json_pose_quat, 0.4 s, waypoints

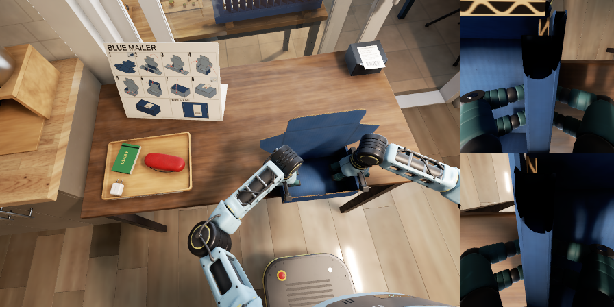R 465 -114 0, 0 1 -100, 3 100 1, 4, tips 19 -11 106, 19 9 106, -19 10 106, -19 -10 106. L 467 114 0, 0 -1 -100, 1 100 -1, 5, tips 19 12 106, 19 -9 106, -19 -10 106, -19 11 106. Base. Camera 228 236 859, 41 5 -91, -11 -99 -10
{"right": {"position": [0.465, -0.114, 0.000], "rotation": [0.001, 0.014, 1.000, 0.004], "gripper": 0.004, "thumb": [0.019, -0.011, 0.106], "index": [0.019, 0.009, 0.106], "middle": [-0.019, 0.010, 0.106], "ring": [-0.019, -0.010, 0.106]}, "left": {"position": [0.467, 0.114, 0.000], "rotation": [0.002, 0.007, 1.000, -0.005], "gripper": 0.005, "thumb": [0.019, 0.012, 0.106], "index": [0.019, -0.009, 0.106], "middle": [-0.019, -0.010, 0.106], "ring": [-0.019, 0.011, 0.106]}, "base": [0.000, 0.000, 0.000]}

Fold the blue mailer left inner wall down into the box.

{"right": {"position": [0.463, -0.112, 0.004], "rotation": [0.001, 0.016, 1.000, -0.002], "gripper": 0.000, "thumb": [0.019, -0.008, 0.104], "index": [0.019, 0.003, 0.101], "middle": [-0.019, 0.003, 0.101], "ring": [-0.019, -0.003, 0.101]}, "left": {"position": [0.467, 0.114, 0.006], "rotation": [-0.001, 0.010, 1.000, -0.007], "gripper": 0.000, "thumb": [0.019, 0.008, 0.105], "index": [0.019, -0.003, 0.101], "middle": [-0.019, -0.004, 0.102], "ring": [-0.019, 0.004, 0.102]}}
